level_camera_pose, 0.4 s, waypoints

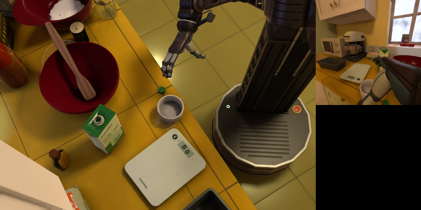R 46 934 522, 29 69 -66, -79 -22 -58, 81, tips 12 -31 89, 18 110 90, 3 110 91, -11 110 88, -25 102 73. Camera 1105, -5 92 39, 100 5 0
R511734380529569434421478442081t500500500i500500500m500500500r500500500l500500500

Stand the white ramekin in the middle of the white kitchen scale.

R508738378527568432418479446081t501504504i500497503m501498501r500497502l500500499
